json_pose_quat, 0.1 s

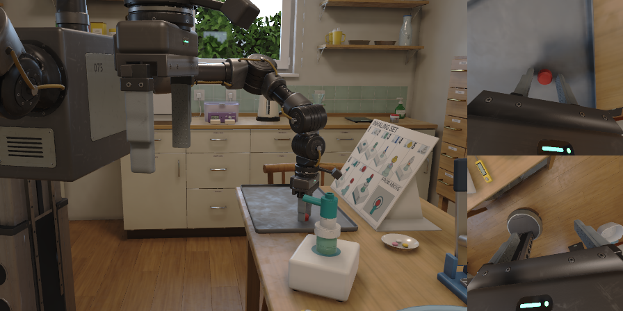R 388 -417 360, 0 0 -100, 0 -100 0, 110. L 555 328 20, 0 0 -100, -32 -95 0, 45. Base. Camera 525 -812 442, -16 96 -21, 99 16 1
{"right": {"position": [0.388, -0.417, 0.360], "rotation": [0.001, -1.000, 0.000, 0.000], "gripper": 0.110}, "left": {"position": [0.555, 0.328, 0.020], "rotation": [0.001, 0.986, -0.164, -0.001], "gripper": 0.045}, "base": [0.000, 0.000, 0.000]}

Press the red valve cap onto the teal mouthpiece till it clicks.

{"left": {"position": [0.556, 0.328, 0.020], "rotation": [0.001, 0.986, -0.168, -0.002], "gripper": 0.005}, "base": [0.000, 0.000, -0.001]}
